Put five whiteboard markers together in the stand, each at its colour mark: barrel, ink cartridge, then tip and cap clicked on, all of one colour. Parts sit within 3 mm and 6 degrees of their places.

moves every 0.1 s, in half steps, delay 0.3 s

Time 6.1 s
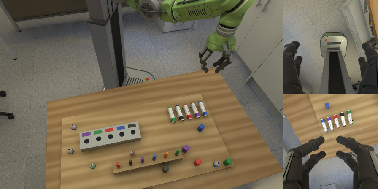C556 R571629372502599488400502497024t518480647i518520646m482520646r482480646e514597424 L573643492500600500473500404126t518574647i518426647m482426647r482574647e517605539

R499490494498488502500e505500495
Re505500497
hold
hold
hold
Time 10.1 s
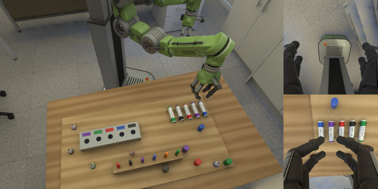C556 R572670368503599486402500479024t518480647i518520646m482520646r482480646e516640422 L572688492500600500473500404126t518574647i518426647m482426647r482574647e516650539

R498460498510500500500
R497468495512500503500
R499490494514500503500
R500516492514500503500
R498542489519500504500
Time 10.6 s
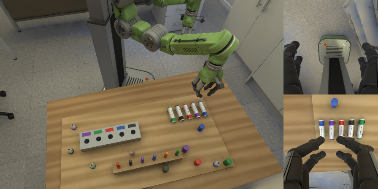C556 R572664368502600493402500479024t518480647i518520646m482520646r482480646e518632419 L572688492500600500473500404126t518574647i518426647m482426647r482574647e516650539

R498558489526500504500
R499570487532500505500
R499576487534500506500
R498570489530500505500
R499562496526500504500
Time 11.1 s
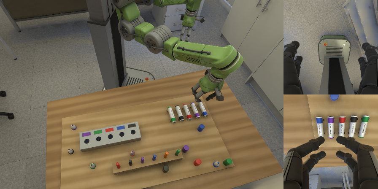C556 R572675365497599513402500479024t518480647i518520646m482520646r482480646e521631411 L572688492500600500473500404126t518574647i518426647m482426647r482574647e516650539

R498548498518500504500 L499498504
R498536500508500502500
R500518502
hold
hold
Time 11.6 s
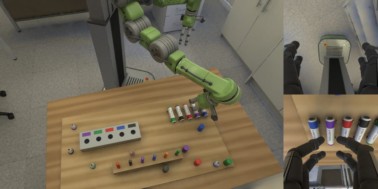C556 R572690364493594533402500479024t518480647i518520646m482520646r482480646e526634401 L573688492500600500473500404126t518574647i518426647m482426647r482574647e516650539

R498498502500500500500
hold
hold
R498508502
R498520502
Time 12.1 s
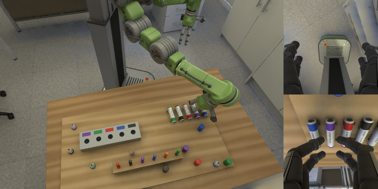C556 R572691364493594533402500479024t518480647i518520646m482520646r482480646e526635401 L573688492500600500473500404126t518574647i518426647m482426647r482574647e516650539

R498530502e500514500
R500532502e500510500
R500530502
R497522503t500503500i500498500m500498500r500502500
R497510503t500505500i500495500m500495500r500505500
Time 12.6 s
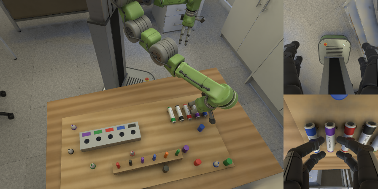C556 R572697364493594533402500479024t518480647i518520646m482520646r482480646e526637401 L573688492500600500473500404126t518574647i518426647m482426647r482574647e516650539

Rt500505500
R497502503t500501500i500502501m500495500r500505500
Rt500503499i500497499m500497499r500503499
Rt500508497i500490496m500492497r500508497
R497498503t500512495i500484493m500487494r500513494
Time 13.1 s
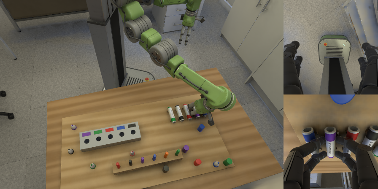C556 R572700364493594533402500479018t518483647i518517647m482515646r482485646e526638401 L573688492500600500473500404126t518574647i518426647m482426647r482574647e516650539

R495482503i500484494r500512495
R493464503498502498500i500484494r500509496
R482438498495504497500t500509496i500487495m500495498r500505498
R464420494488508497500t500505498i500492498m500502501r500498501
R443418489478512497500i500493498m500503501r500497501
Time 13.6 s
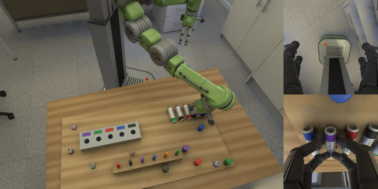C556 R572696364493594533402500480015t518485646i518516646m482506643r482494643e525637402 L573688492500600500473500404126t518574647i518426647m482426647r482574647e516650539

R425428487470516497500t500506498i500491497m500501500r500499500
R411438484468520497500t500508497i500488496m500498499r500502499
R406448481467520499500t500509497i500487495m500496498r500504498
R403460476467520501500t500510496i500485494m500495498r500505498e438498554 Le502502498
R403466476465520502500t500511496i500484494m500494498r500506498e445512551
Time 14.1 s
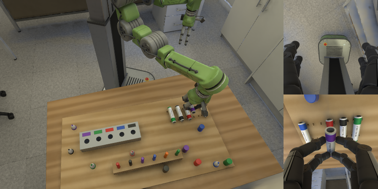C556 R557678360500599513400501491016t518484646i518516646m482508643r482492643e512635411 L572688492500600500473500404126t518574647i518426647m482426647r482574647e516650539

R403470476465520502500 L500500502
R399478475466520505500
R398478472466520505500
R398484472466520507500
R398488472465520508500
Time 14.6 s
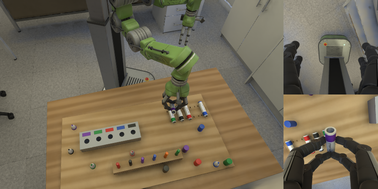C556 R532670352500598482400501509015t518485646i518516646m482506643r482494643e497640424 L573688492500600500473500404126t518574647i518426647m482426647r482574647e517650539

R398490471467520509500
R398494471467520511500
R396496470467522511500
R396500470466522513500
R395502468466520513500
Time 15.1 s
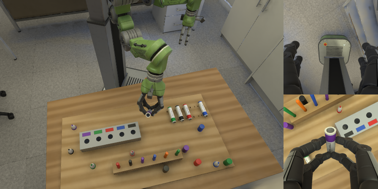C556 R506667344489589455403501526015t518485646i518516646m482506643r482494643e489650434 L573688492500600500473500404126t518574647i518426647m482426647r482574647e517650539

R395504468466520515500
R395508468466520515500
R397512466467520517500
R397516466467520517500
R397522466469520520500
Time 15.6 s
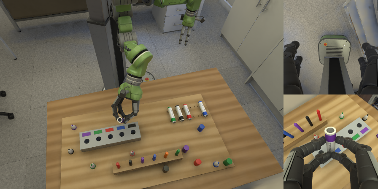C556 R479667334470571436410501543015t518485646i518516646m482506643r482494643e484660441 L573688492500600500473500404126t518574647i518426647m482426647r482574647e517650539

R397528466469520520500
R405538468474518517500
R418546473481512512500
R444546483488508508500
R469540493495504505500
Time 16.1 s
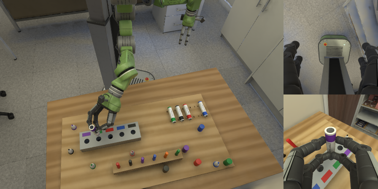C556 R452673325450547428418500557015t518485646i518516646m482506643r482494643e482668444 L573688492500600500473500404126t518574647i518426647m482426647r482574647e517650539

R488524499
Rt500507498i500489496m500499500r500500499
Rt500504498i500493497m500504501r500496501
Ri500493498
Rt500505498
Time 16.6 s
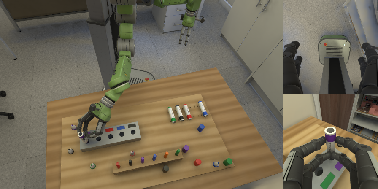C556 R444681322445542427420500560015t518484647i518516646m482507643r482494643e482670443 L573688492500600500473500404126t518574647i518426647m482426647r482574647e517650539

Ri500494498
hold
R500498500
hold
Re500514500
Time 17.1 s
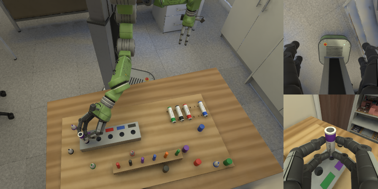C556 R444681322445542427420500560016t518484646i518516646m482510644r482490644e482670444 L573688492500600500473500404126t518574647i518426647m482426647r482574647e517650539

hold
hold
R499500506498500502500
R500502508495500505500
R500508508
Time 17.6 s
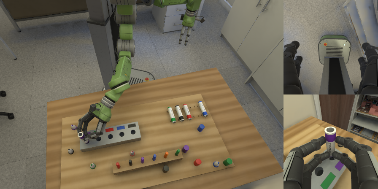C556 R444681322445541427420500560016t518484646i518516646m482510644r482490644e482671443 L573688492500600500473500404126t518574647i518426647m482426647r482574647e517650539

R499512506498500502500
R499514504
R500514502
R500516502
R500518502500500498500
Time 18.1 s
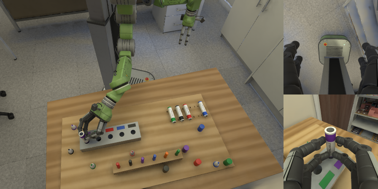C556 R444683323444538426420500560016t518484646i518516646m482510644r482490644e482672446 L573688492500600500473500404126t518574647i518426647m482426647r482574647e517650539

R499512504508500494500
R499502504515500489500
R499496504520500484500i500492497m500499500r500501500
R500498502525500481500r500500501
R500498502530500478500r500501500
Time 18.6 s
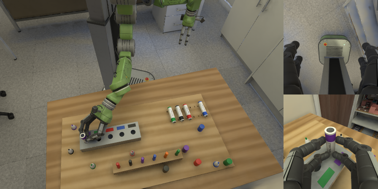C556 R444687324446544429420500560016t518484646i518516646m482510644r482490644e482672445 L573688492500600500473500404126t518574647i518426647m482426647r482574647e517650539

R500498502530500476500t500507498i500490496m500498499r500502499
R502498502530500476500i500489496m500496499r500504498
R502500502530500478500t500509497i500487495m500495498r500505498e488478446
R500500502530500478500t500510496i500486495m500495498r500505498
R498500502528500478500t500509497i500488496m500497499r500503499
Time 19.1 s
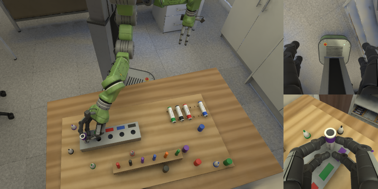C556 R445688324457569443420500560016t518484647i518516646m482508643r482492643e480666434 L573688492500600500473500404126t518574647i518426647m482426647r482574647e517650539

R498498502525500479500t500510496i500486494m500496498r500504498
R500500502525500481500t500506497i500491496m500501500r500499500
R500500502520500486500t500504498i500493497m500503501r500497501
R500498502513502489500i500494498r500497501
hold
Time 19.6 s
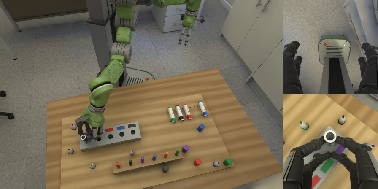C556 R445689325471588461420500560015t519484647i518516646m482507643r482493643e477659420 L572688492500600500473500404126t518574647i518426647m482426647r482574647e517650539

R498498502502500498500
hold
R500500502
R500500502
hold
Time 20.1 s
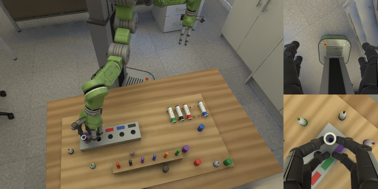C556 R445689325475591467420500560016t519484646i518516646m482509644r482491644e475657417 L573688492500600500473500404126t518574647i518426647m482426647r482574647e517650539

Rt500503499i500497499
R500498502t500499500i500499500
R500496502i500501500m500501500r500499500
Rt500498500i500502500m500502500r500498500
R500488502t500498500i500502500m500503500r500497500
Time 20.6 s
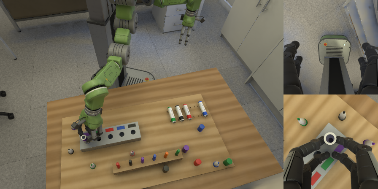C556 R445689325475591467420500560017t519483646i518516646m482509644r482491644e475657417 L572688492500600500473500404126t518574647i518426647m482426647r482574647e517650539

R500472502t500497500i500503500m500504500r500496500
R503458503t500496500i500504500m500508501r500492501
R507450506m500509502r500491502
R526452512503496497500m500508502r500492502
R555460521510488494500i500502501
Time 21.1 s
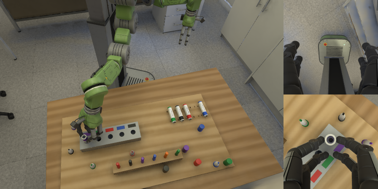C556 R446684325475591467420500560025t519479647i518520646m482514644r482486644e475655416 L572688492500600500473500404126t518574647i518426647m482426647r482574647e517650539

R579470530514480491500t500501500i500499500m500500501r500500501
R594480536519476488500t500505499i500493499m500493499r500507499
R600490537522474486500t500501500i500499500m500500501r500500501
R603494536524472487500t500505498i500493498m500494498r500506498
R603500536525472489500t500500501i500501501m500502501r500498501
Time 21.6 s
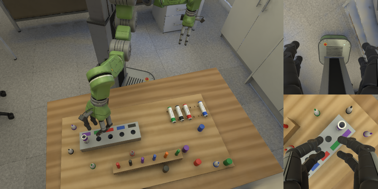C556 R461676330484595473413500550025t519479646i518520646m482520646r482480646e478649417 L573688492500600500473500404126t518574647i518426647m482426647r482574647e517650539

R604502538525470489500
R604506538525470491500t500498501i500503501m500503501
R603508536527472492500
R601510533526472494500
R601512533526472496500
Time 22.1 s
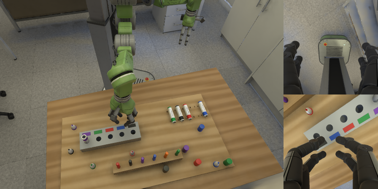C556 R488676340497600491404500527023t519480647i518519647m482519647r482481647e485642417 L573688492500600500473500404126t518574647i518426647m482426647r482574647e517650539

R601516535526472496500
R601516533526472496500
R601520533525472498500
R600524531525472499500
R596528530522474501500
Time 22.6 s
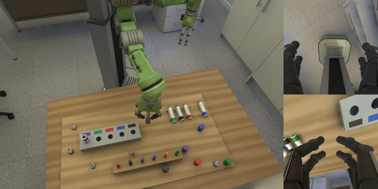C556 R515680349500599515400500502024t519480647i518520646m482520647r482480647e494634412 L573688492500600500473500404126t518574647i518426647m482426647r482574647e517650539

R588534528518478500500
R568536524514484501500
R544534516
R519522508500498498500
R505510505
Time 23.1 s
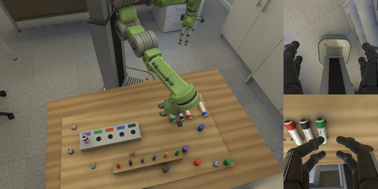C556 R539688356493594533402499480024t519480647i518520646m482520647r482480647e507631404 L573688492500600500473500404126t518574647i518426647m482426647r482574647e517650539

hold
hold
R498498502500500500500
hold
hold
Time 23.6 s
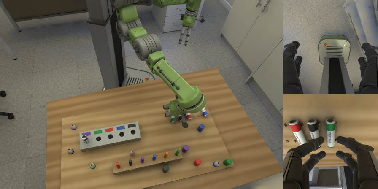C556 R541691357493594533402500479024t519480647i518520646m482520647r482480647e508634404 L572688492500600500473500404126t518574647i518426647m482426647r482574647e517650539

R498510502
R498522502
R498530502
R500530502500500500500
R500528502
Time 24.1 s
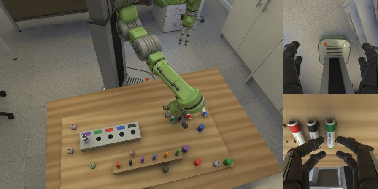C556 R541694357493594533402500479024t519480647i518520646m482520647r482480647e508636404 L573688492500600500473500404126t518574647i518426647m482426647r482574647e517650539

R500522502t500503500i500498500m500497500r500503500
Rt500505500i500495500m500495500r500505500
Rt500505500m500495500r500505500
Rt500505500i500495500m500495500r500504500
R500498502t500502499i500496499m500497499r500503499
